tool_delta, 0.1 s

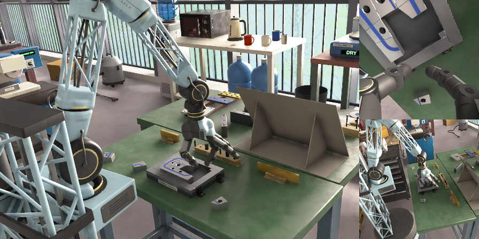R 18 660 1183, 2 100 2, 98 -3 19, 22, tips 0 -25 176, 30 124 157, 0 21 178, -30 124 157. Camera 767, -4 38 92, 100 9 0

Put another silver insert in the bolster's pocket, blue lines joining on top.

R461505500500498536489t500508498i500496503m500487496r500497503
